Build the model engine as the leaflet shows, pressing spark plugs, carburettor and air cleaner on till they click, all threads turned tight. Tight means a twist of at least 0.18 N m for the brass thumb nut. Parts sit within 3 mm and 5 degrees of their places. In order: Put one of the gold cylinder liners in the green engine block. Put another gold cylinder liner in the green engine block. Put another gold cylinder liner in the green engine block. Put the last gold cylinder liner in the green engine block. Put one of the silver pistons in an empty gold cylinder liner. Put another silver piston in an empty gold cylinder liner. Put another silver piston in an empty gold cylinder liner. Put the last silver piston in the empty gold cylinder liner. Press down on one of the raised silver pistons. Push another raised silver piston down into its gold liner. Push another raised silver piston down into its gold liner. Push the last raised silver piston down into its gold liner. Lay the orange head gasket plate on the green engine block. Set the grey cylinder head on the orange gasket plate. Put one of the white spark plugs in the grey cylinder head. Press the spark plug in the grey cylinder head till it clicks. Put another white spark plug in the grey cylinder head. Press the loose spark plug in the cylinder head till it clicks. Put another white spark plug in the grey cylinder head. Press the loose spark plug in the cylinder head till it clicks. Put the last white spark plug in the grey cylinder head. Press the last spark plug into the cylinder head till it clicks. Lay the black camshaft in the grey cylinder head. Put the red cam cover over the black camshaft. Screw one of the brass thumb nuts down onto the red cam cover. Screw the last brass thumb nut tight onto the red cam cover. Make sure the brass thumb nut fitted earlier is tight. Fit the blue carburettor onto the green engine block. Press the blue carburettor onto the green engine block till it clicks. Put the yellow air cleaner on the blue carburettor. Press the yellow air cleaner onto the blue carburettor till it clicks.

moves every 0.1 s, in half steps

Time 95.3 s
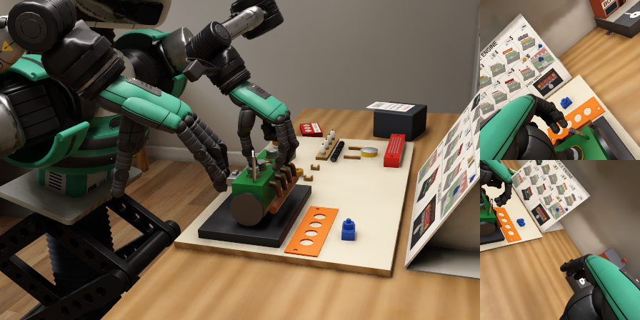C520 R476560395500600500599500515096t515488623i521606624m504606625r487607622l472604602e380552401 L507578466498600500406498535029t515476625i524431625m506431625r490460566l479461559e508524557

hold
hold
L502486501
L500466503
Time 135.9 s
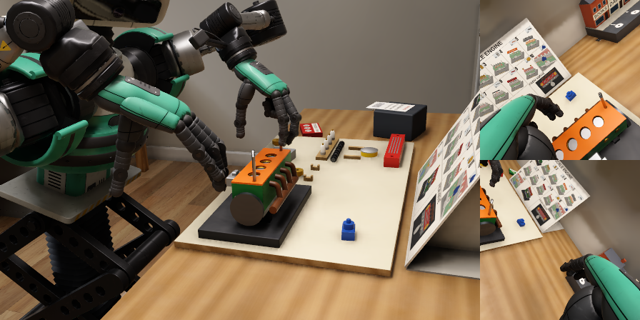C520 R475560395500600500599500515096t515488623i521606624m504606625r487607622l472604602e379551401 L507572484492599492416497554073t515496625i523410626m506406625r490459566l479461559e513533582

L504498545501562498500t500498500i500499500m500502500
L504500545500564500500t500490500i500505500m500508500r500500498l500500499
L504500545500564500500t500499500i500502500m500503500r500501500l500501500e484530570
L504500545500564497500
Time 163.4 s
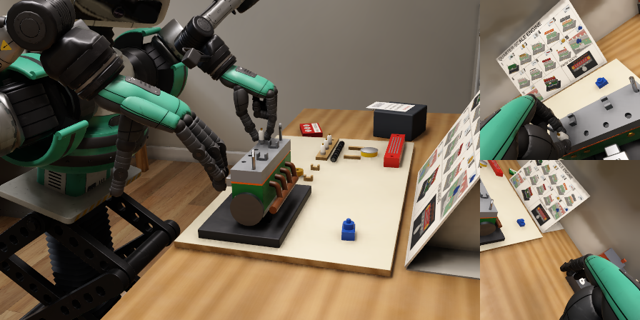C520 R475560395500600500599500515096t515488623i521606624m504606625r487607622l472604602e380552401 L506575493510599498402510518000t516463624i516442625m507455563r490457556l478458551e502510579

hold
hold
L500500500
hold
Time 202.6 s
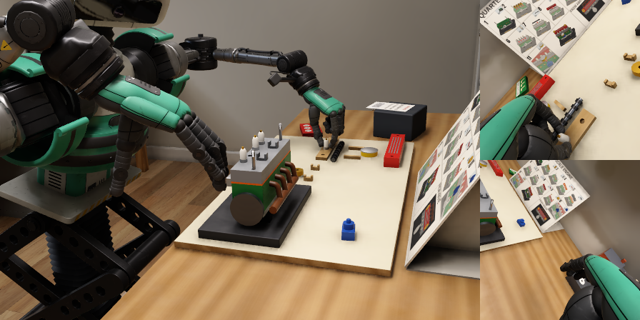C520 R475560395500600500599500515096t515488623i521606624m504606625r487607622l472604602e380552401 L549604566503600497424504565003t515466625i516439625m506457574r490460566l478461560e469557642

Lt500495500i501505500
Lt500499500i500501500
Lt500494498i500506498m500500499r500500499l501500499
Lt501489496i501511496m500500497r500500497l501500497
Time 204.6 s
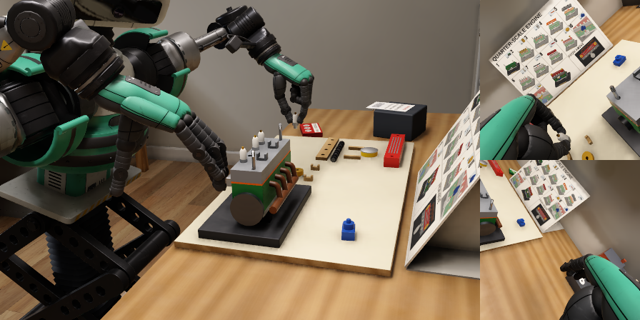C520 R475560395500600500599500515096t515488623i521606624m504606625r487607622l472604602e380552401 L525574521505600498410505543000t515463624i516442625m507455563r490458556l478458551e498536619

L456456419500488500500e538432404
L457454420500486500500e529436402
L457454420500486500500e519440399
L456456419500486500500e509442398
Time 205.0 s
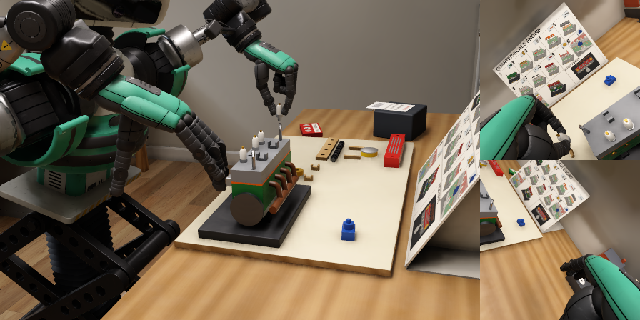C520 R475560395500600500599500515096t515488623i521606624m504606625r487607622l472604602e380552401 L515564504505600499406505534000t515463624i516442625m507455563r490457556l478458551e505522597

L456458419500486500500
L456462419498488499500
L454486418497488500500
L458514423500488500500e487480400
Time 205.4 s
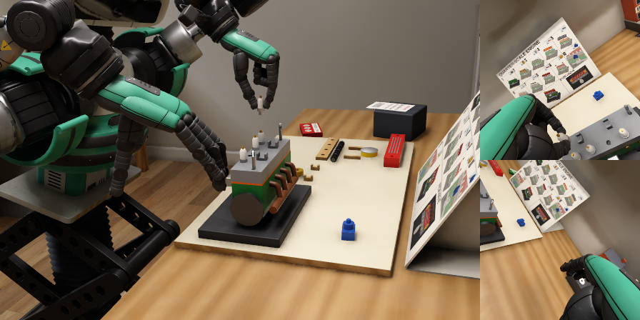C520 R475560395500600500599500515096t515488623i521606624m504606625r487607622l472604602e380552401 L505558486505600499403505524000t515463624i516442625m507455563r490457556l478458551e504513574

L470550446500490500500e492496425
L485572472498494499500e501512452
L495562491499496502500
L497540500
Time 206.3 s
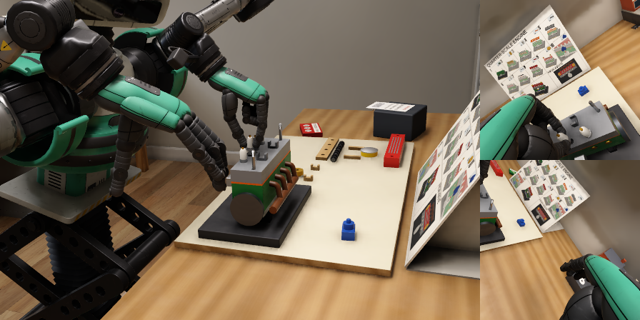C520 R475560395500600500599500515096t515488623i521606624m504606625r487607622l472604602e380552401 L500573477505600500402505518000t515463624i516442625m507455563r490457556l478458551e504515562

L497502497
L495504496
L498506499
L502506501
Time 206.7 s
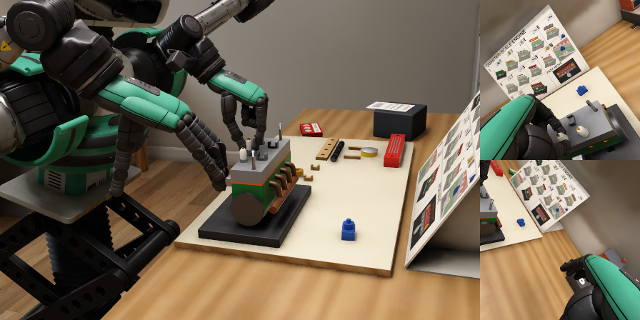C520 R475560395500600500599500515096t515488623i521606624m504606625r487607622l472604602e380552401 L500574477505600500402505518000t515463624i516442625m507455563r490457556l478458551e504515561

L502508501
L500508500
hold
L499502502
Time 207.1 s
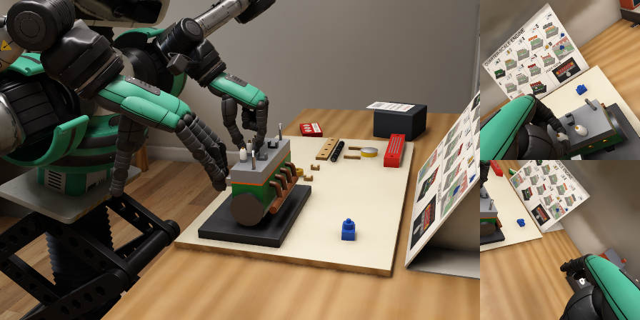C520 R475560395500600500599500515096t515488623i521606624m504606625r487607622l472604602e380552401 L500575477505600499402505518000t515463624i516442625m507455563r490457556l478458551e504515561

hold
hold
Lt502489497i502511497
Lt501496499i501504499
Lt500501500i500499500
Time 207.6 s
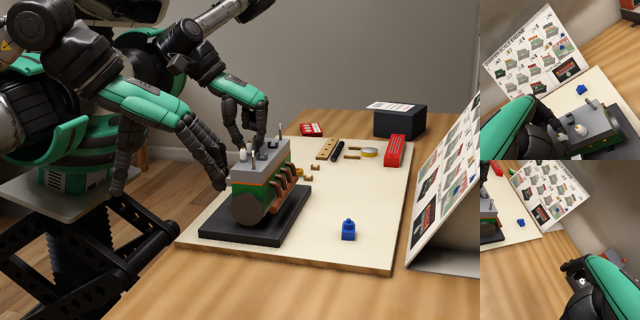C520 R475560395500600500599500515096t515488623i521606624m504606625r487607622l472604602e380552401 L500575477505600499402505518000t515463624i516442625m507455563r490457556l478458551e504515561

Lt500501500
Lt500502500i499498500
L500500500t500502500i499498500
L500494500t500506500i499494500m500500502r500501501l500501501
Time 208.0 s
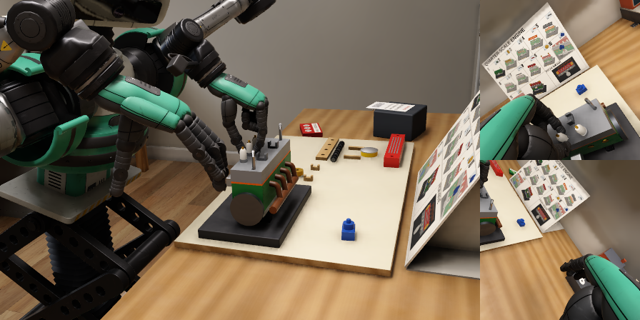C520 R475560395500600500599500515096t515488623i521606624m504606625r487607622l472604602e380552401 L500575477505600500402505518004t515466624i515439626m507455563r490457556l478458551e505516561

L500484500t500506500r500500503l500502504
L500472500i500497500m500501507r500502506l500501503
L503466500i500499500m500501504r500501503l501502503
L514470499499500504500m500501507r500503504l501501504
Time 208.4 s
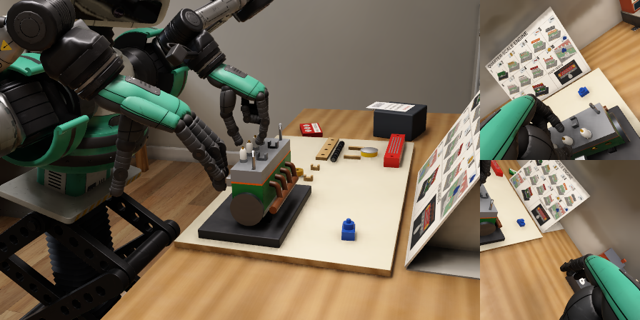C520 R475559395500600500599500515096t515488623i521606624m504606625r487607622l472604602e380552401 L500570477505600499402505518011t515472624i515435626m507456568r490459561l478460555e504514562

L524482496501500508500m500500505r500501505l501501504
L523498498m500500505
L514508499500500503500r500500502l500500502
L506506499r500500501
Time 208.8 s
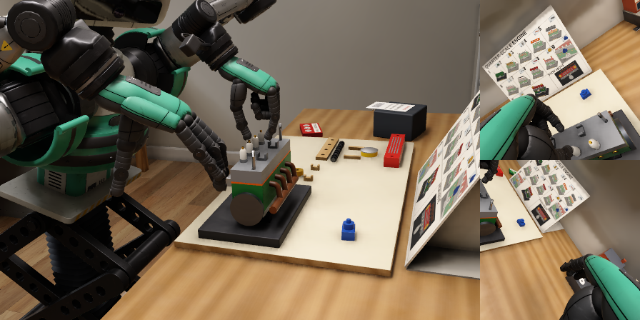C520 R475560395500600500599500515096t515488623i521606624m504606625r487607622l472604602e380552401 L505569477500600500402500518011t515472624i515434626m507457573r490460566l479461559e505516563

hold
hold
hold
L500502500
L500506500t501500500
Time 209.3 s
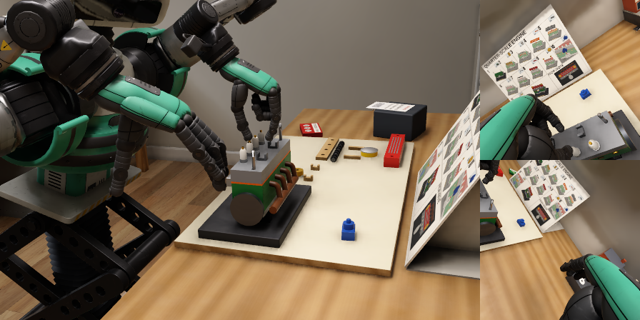C520 R475560395500600500599500515096t515488623i521606624m504606625r487607622l472604602e380552401 L505569476500600500402500518011t515472624i515434626m507457574r490460566l478461559e505516563

L500512500
L500518500
L500522500
L502526501
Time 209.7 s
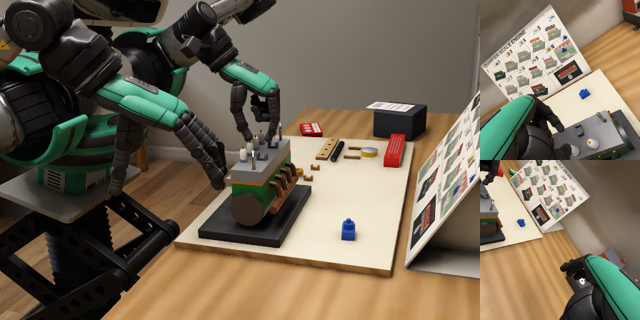C520 R475559396500600500599500515096t515488623i521606624m504606625r487607622l472604602e380552401 L504570476500600499402500518008t514469623i515434626m507457574r490460566l478461559e505516563

L503530500
L503532500t502504502
L504534501t502506503
L504534501t502508503
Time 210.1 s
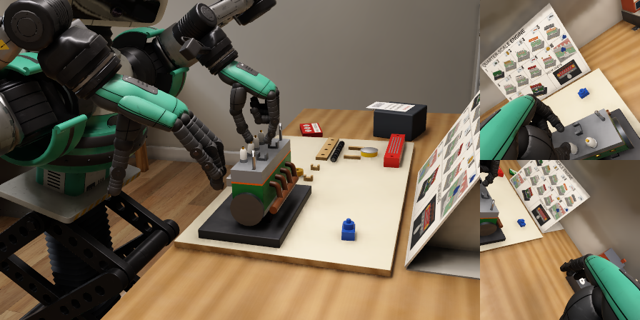C520 R475559396500600500599500515096t515488623i521606624m504606625r487607622l472604602e380552401 L504572477499600500402500518011t515472624i515434626m507457574r490460566l478461559e506517563

L504532501503500500500t502508503
L504512498
L500508500t501497500
L499512502t501494500
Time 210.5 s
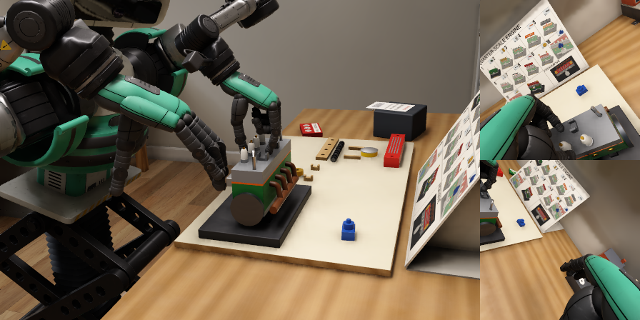C520 R475559395500600500599500515096t515488623i521606624m504606625r487607622l472604602e380552401 L504575476500600500402500518018t516479626i515434626m507457574r490460566l478461559e507518562

L502514501t500493499
L503510500t500492499
L503510500t500491498
Lt500490498
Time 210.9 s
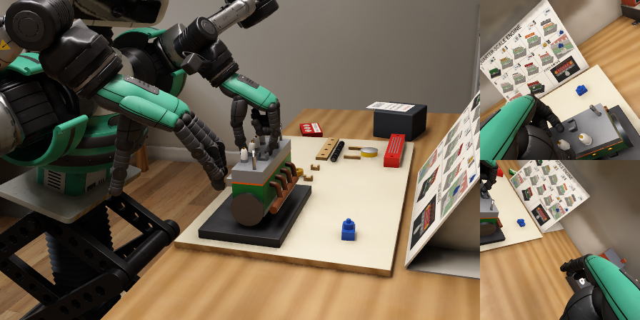C520 R475559395500600500599500515096t515488623i521606624m504606625r487607622l472604602e380552401 L504576476501600500402501518017t516478626i515435625m507457574r490460566l478461559e507519562

Lt499489497
L503500500500500500500t499488497
L503498500t499488497
L506494499502500501500t499488497
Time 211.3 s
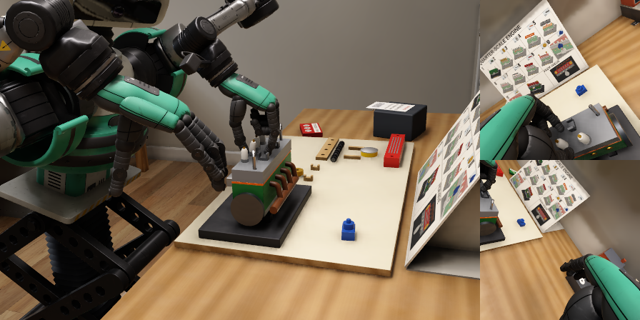C520 R475560395500600500599500515096t515488623i521606624m504606625r487607622l472604602e380552401 L504576476501600500402501519014t515475625i515434626m507456574r490460566l478461559e507519562

L504482501t499488497
L504470501t499488497
L503464500t499488497
L503466500
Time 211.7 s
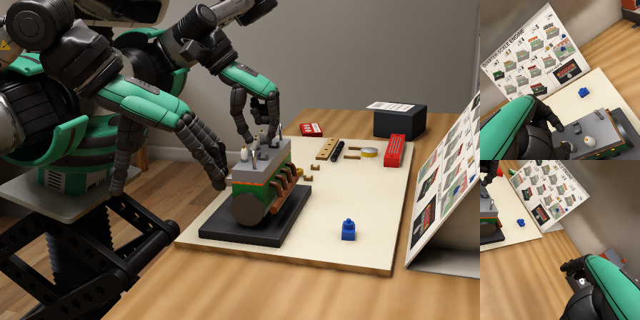C520 R475559395500600500599500515096t515488623i521606624m504606625r487607622l472604602e380552401 L504570476500600500402500519004t514465622i515434626m507456574r490460566l478461559e506517563

L501470498t500497500
L500478500t500505502
L497488500t500508502
hold
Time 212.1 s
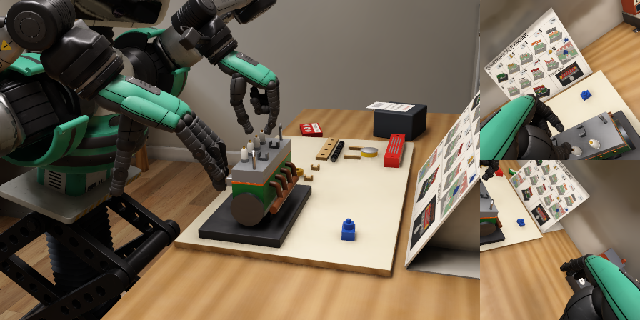C520 R475559395500600500599500515096t515488623i521606624m504606625r487607622l472604602e380552401 L504566476500600500402500519008t514469624i515434626m507456574r490460566l478461559e505516563

L500498500t501504501
hold
hold
L504502501
L507504501
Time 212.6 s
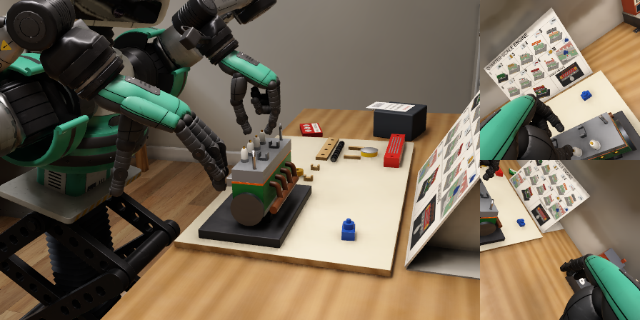C520 R475559395500600500599500515096t515488623i521606624m504606625r487607622l472604602e380552401 L505566476500600500402500519011t515471625i515434626m507456574r490460566l478461559e505516563

L507510501
L504518501
L502514501
L500506500
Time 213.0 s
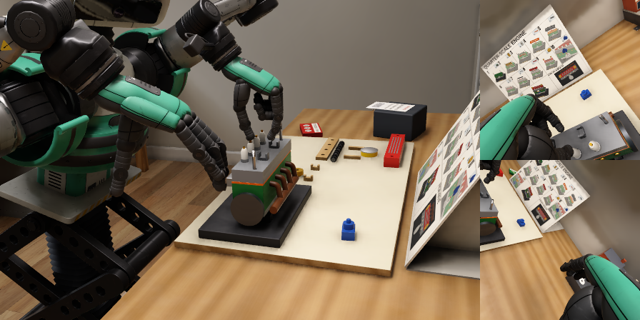C520 R475560395500600500599500515096t515488623i521606624m504606625r487607622l472604602e380552401 L506569476500600500402500519011t515471625i515434626m507456574r490460566l478461559e506517563

hold
hold
hold
L500504500t500501500
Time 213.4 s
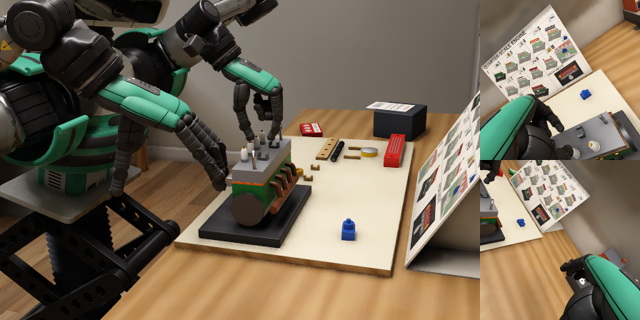C520 R475560395500600500599500515096t515488623i521606624m504606625r487607622l472604602e380552401 L506569476500600500402500519011t515471625i515434626m507456574r490460566l478461559e506517563

L500510500
L499516502
L499520502t500501500
L502526501
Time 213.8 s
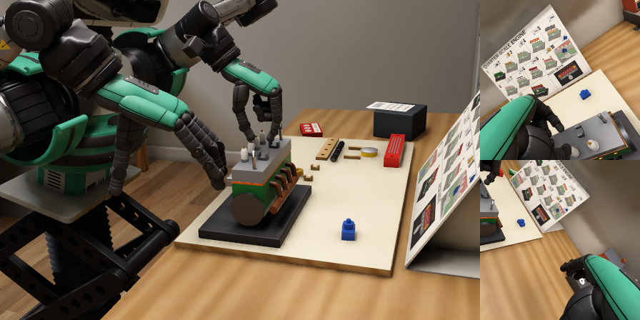C520 R475559395500600500599500515096t515488623i521606624m504606625r487607622l472604602e380552401 L505570476500600500402500519008t514468623i515434626m507456574r490460566l478461559e506518563

L503530500t501504501
L502532501
L502534501t502507503
L502534501t502508503
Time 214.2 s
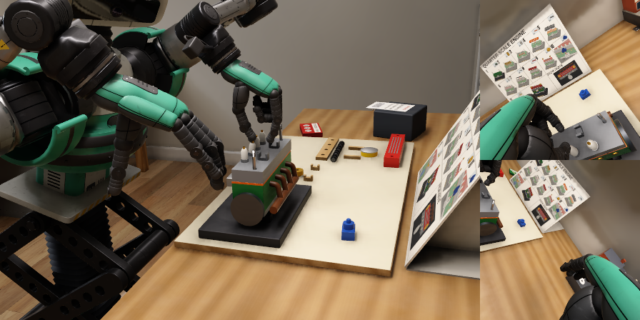C520 R475559396500600500599500515096t515488623i521606624m504606625r487607622l472604602e380552401 L505570476500600499402500518006t514467622i515434626m507456574r490460566l478461559e507518563

L503536500t502509504
Lt502511504
L503538503t503512504
Lt503513503
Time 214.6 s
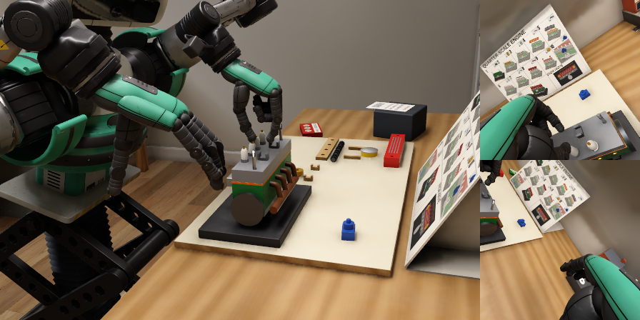C520 R475559396500600500599500515096t515488623i521606624m504606625r487607622l472604602e380552401 L505570476500600499402500518007t514467623i515434626m507456574r490460566l478461559e507518563

Lt503513503
Lt503514503
L502538501t503514503
Lt503515503
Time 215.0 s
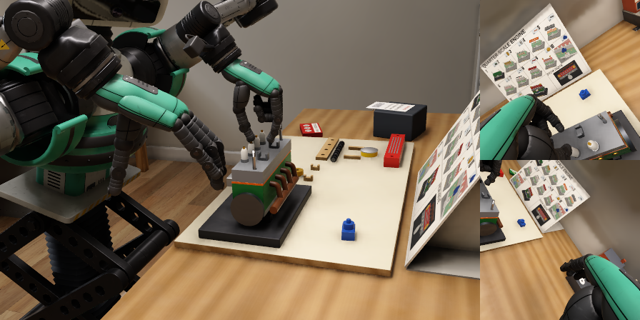C520 R475559396500600500599500515096t515488623i521606624m504606625r487607622l472604602e380552401 L505570476500600499402500518010t515470624i515434626m507456574r490460566l478461559e507518563

hold
L504502498500500500500t503513503
L504500498501500498500t503513503
L498502499
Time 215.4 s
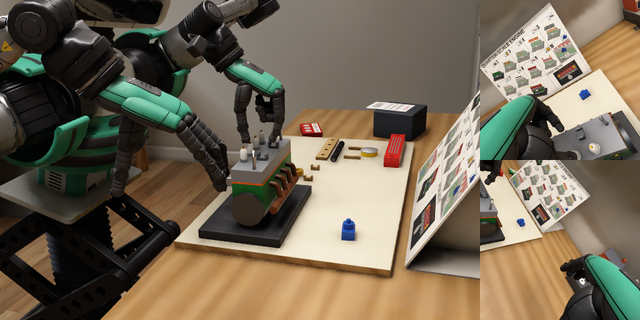C520 R476560395500600500599500515096t515488623i521606624m504606625r487607622l472604602e380552401 L506570476499600500402499518022t518483627i515434626m507456574r490460566l478461559e507519563

L495486503t499498500
L496470502t498492499
L500454500t498490498
L501442498t499492498
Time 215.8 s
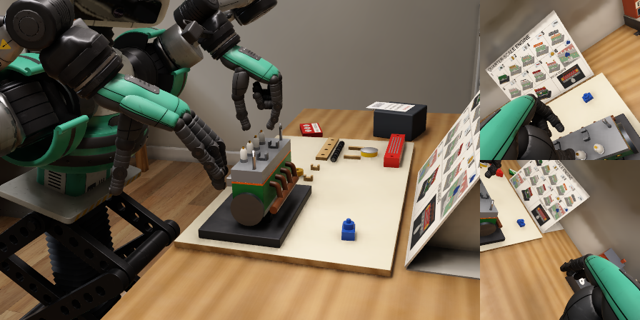C520 R475559395500600500599500515096t515488623i521606624m504606625r487607622l472604602e380552401 L505562476500600500402500518015t516475625i515434626m507456574r490460566l478461559e506517563

L501446498t499495499
L500458500e489482501
L499476502
hold
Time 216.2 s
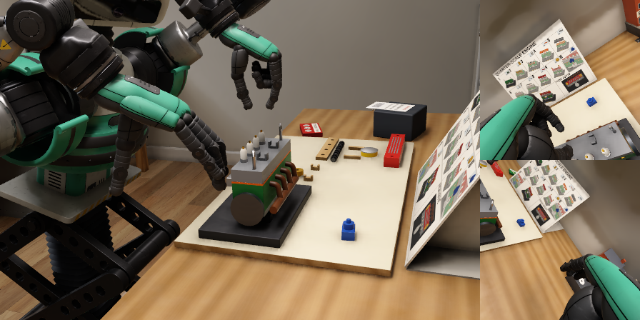C520 R475559395500600500599500515096t515488623i521606624m504606625r487607622l472604602e380552401 L505555476500600500402500518011t515472625i515434626m507456574r490460566l478461559e503513564

hold
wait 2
L500500500
Lt500503500i500496501m499500503
Lt500513502i501484503m499498518
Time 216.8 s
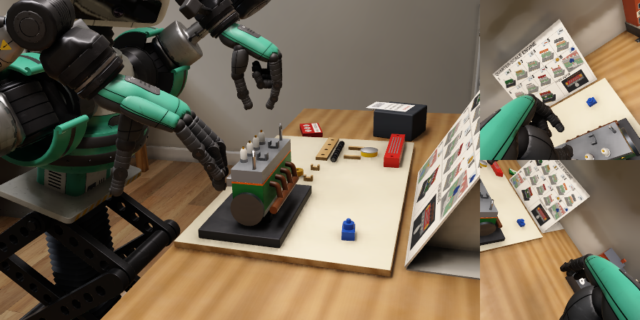C520 R475559395500600500599500515096t515488623i521606624m504606625r487607622l472604602e380552401 L505555476500600500402500518011t515472625i515434626m507457574r490460566l478461559e503513564

Lt500528501i504472501m498478541
Lt500535498i506468498m499456547
Lt500529497i508475496m501446533
Lm502456512
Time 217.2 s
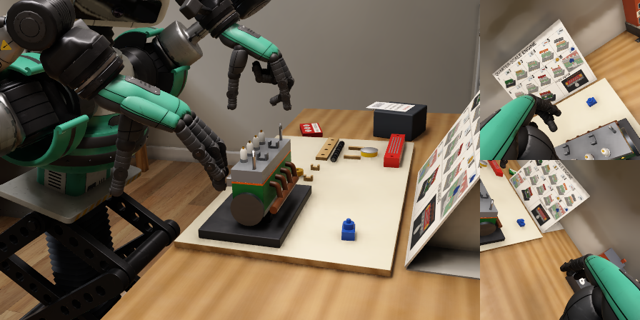C520 R475559395500600500599500515096t515488623i521606624m504606625r487607622l472604602e380552401 L505555476500600500402500519081t515506625i521400626m505419624r490460566l478461559e503513564

Lm501475501
Lt500502500
L502500501t500497501i500503501m500500499
L510508516502500501500t500487502i500510501m500509500
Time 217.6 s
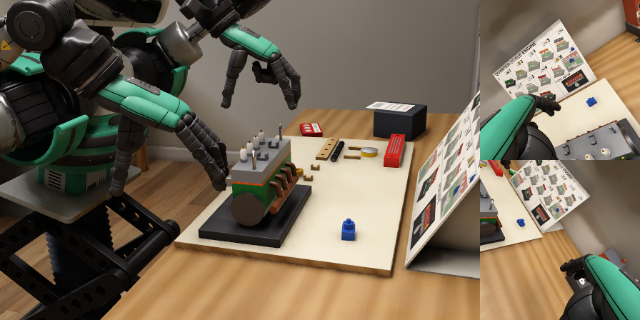C520 R475559395500600500599500515096t515488623i521606624m504606625r487607622l472604602e380552401 L506555476500600500402500518096t515512623i524395624m506395625r490460566l478461559e504513564

L522518539502502504500t500483501i500515501m500512500
L537530562502504507500i500512500m500513500
L548538579501504508500t500490500i500510500m500512500e519534586
L552540585502504510500t500489500i500511500m500512500e512534596
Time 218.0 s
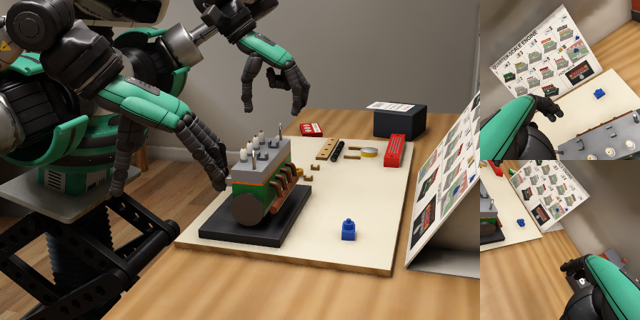C520 R475560395500600500599500515096t515488623i521606624m504606625r487607622l472604602e380552401 L511560486497600501402497520072t515496624i524410625m506408625r490460566l478461559e507519577

L552540585502506510500t500485500i500512500m500512500
L552542585502506510500t500487500i500511500m500512500
L552542585504504508500t500490500i500512500m500512500
L552542585504504508500t500491500i500512500m500512500
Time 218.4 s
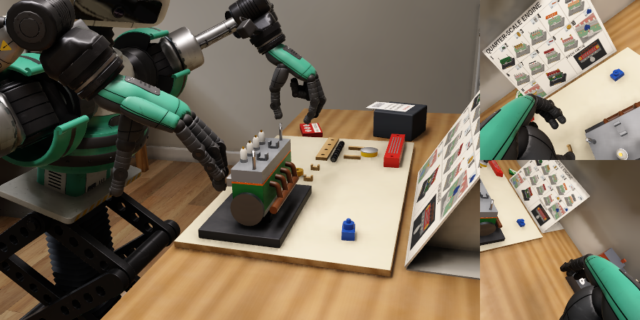C520 R475559395500600500599500515096t515488623i521606624m504606625r487607622l472604602e380552401 L524570507489599503404489524040t515480624i524425626m506425625r490460566l478461559e508529598

L552542585504504508500t500498500i500502500m500504500e477538580
L552540585502504507500t500496499i500503499m500502499r500500499
L552538585502504507500t500499500i500504500m500503500r499500500
L552542585502504510500t500496500i500505500m500504500r500500501
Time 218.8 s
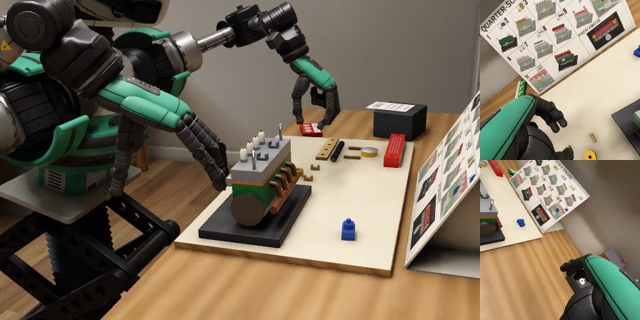C520 R475559395500600500599500515096t515488623i521606624m504606625r487607622l472604602e380552401 L536579526483598505405482527029t515475624i524431625m506431625r490460566l478461559e502538614

L553542583502504510500r500500501
L552542585504504508500t500496499i500502499r501500500
L553542586504504508500t500501500i500501500e471522538
L553542586504504508500t500498500i500502500m500501500e473516532
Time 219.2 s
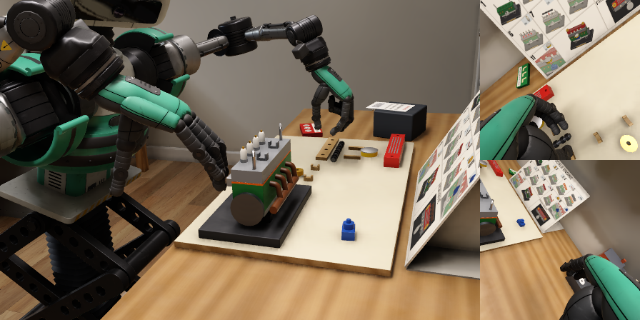C520 R475559395500600500599500515096t515488623i521606624m504606625r487607622l472604602e380552401 L547589545476597508408475530022t515472624i524435625m506434625r491460566l479461559e496545624

L553540583502504507500t501493499i499504500m500504499r499500498l500499499
L542542569503504505500t500500501i500499500m501500500r499500499l501500499
L530542548502504504500t500501500i500498500r499500500l501500500
L517530527502502501500m500498501r500500501l500500501
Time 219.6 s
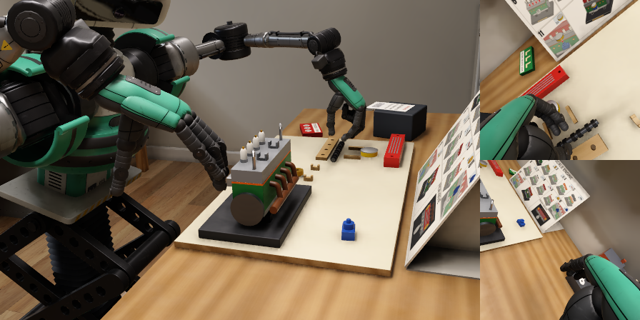C520 R475559395500600500599500515096t515488623i521606624m504606625r487607622l472604602e380552401 L556598560471595510410469532020t515470624i524436625m507435625r490460565l479461559e492548627

L505512509l500500501
hold
hold
L497508500
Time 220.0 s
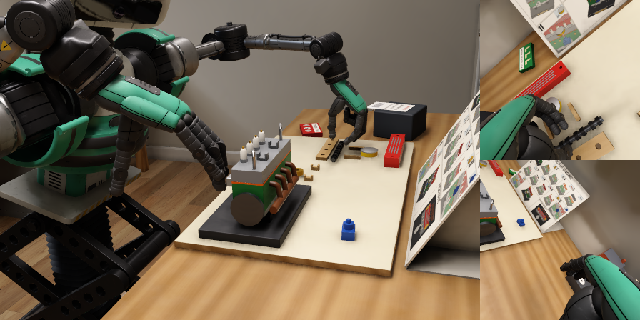C520 R475559395500600500599500515096t515488623i521606624m504606625r487607622l472604602e380552401 L557599561471595510410469532022t515471624i524435625m506434626r490460566l479461560e492549628

L497518500
L497526500500498500500
L497526500
L498522499
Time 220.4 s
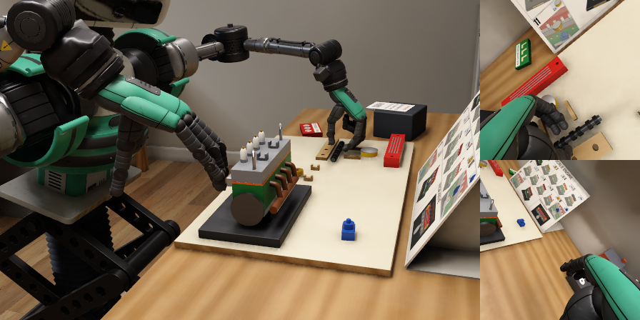C520 R475560395500600500599500515096t515488623i521606624m504606625r487607622l472604602e380552401 L557604561471595510410469531022t515471624i524435625m506434626r490460566l479461560e492550628

L500516500
hold
L499502502
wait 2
Lt500496500i500504500m500506499
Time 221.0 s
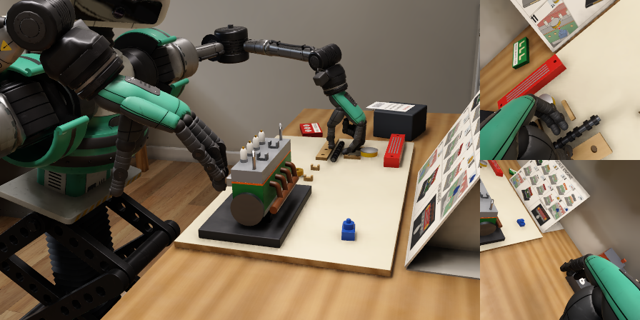C520 R475560395500600500599500515096t515488623i521606624m504606625r487607622l472604602e380552401 L557606561471595510410470531021t515471624i524436625m506435626r490460566l479461560e492550628

L499500502
Lm500505500
L500498500t500497500i500504500m500504500
Lt500497500i500504500m500504500
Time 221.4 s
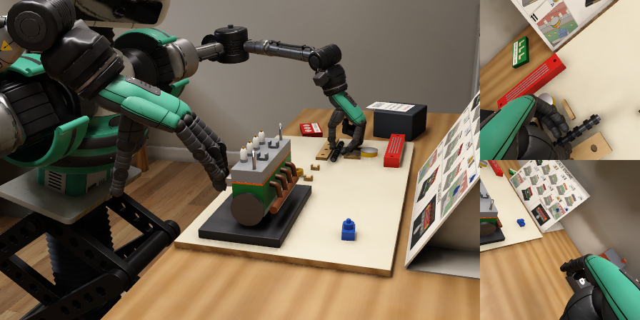C520 R475560395500600500599500515096t515488623i521606624m504606625r487607622l472604602e380552401 L557606561471595510410469531012t515467624i524440625m506440625r490460566l479461560e492550628

Lt500497500i500504500m500505500
Lt500497500i500504500m500505500
L500496500t500496500i500504500m500505500
L500486500t500501500i500504500m500499500
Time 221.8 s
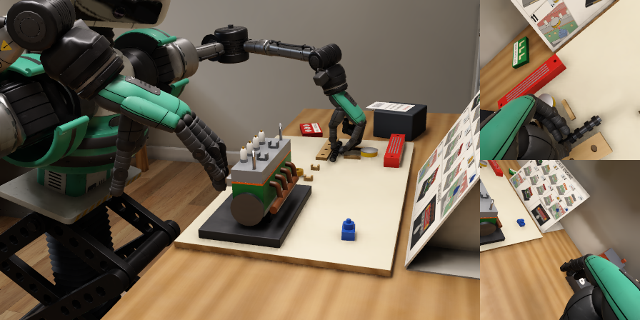C520 R475559395500600500599500515096t515488623i521606624m504606625r487607622l472604602e380552401 L557606561471595510410469531006t515465624i524444625m506445626r490460566l479461560e492550628

L500470497i500505500m500498500
L495444491t500498499i500501499m500502499
L488422480t500492498i499502499m500506498r500500498l500500498
L478416461t500496500i500501500m500505500r500500501l501500500e514470483
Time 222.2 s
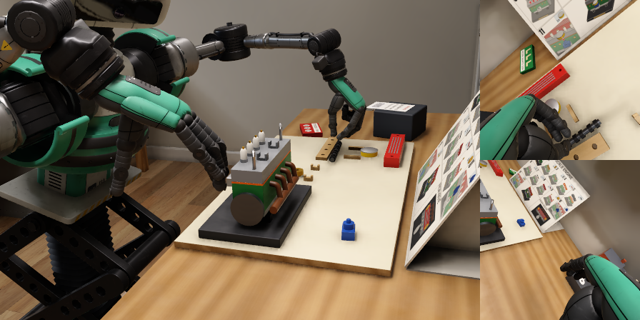C520 R475559395500600500599500515096t515488623i521606624m504606625r487607622l472604602e380552401 L556595559471595510410470531000t515463623i523448624m506448625r490460566l479461559e493548627

L468422442t500498501r500500501
L459436427t500499501r500500501l500500501
L454452418t500497500i500501500
Re500502500 L452460413t500499500e531468453
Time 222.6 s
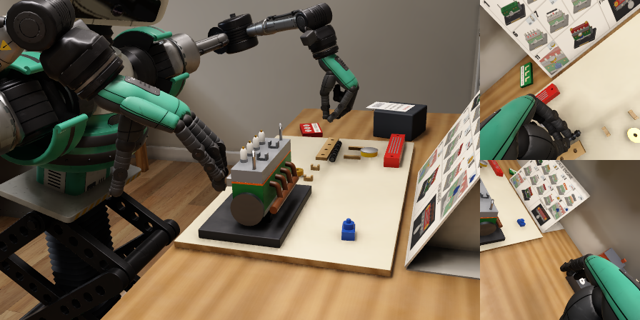C520 R475560395500600500599500515096t515488623i521606624m504606625r487607622l472604602e379551401 L547580544472595510410470531000t515460624i524449625m506449625r490460566l479461560e498542621

L451462412t500495498i499503499m500503498r500500499l500500499e531464448
L449462411t501491497i499505498m500505498r500500497l501500497e530468445
L451462412500502503500t501489496i498506498m499506497e530466436
L451460412t500497499i499502499m500501499r500500497l501499497e525464435
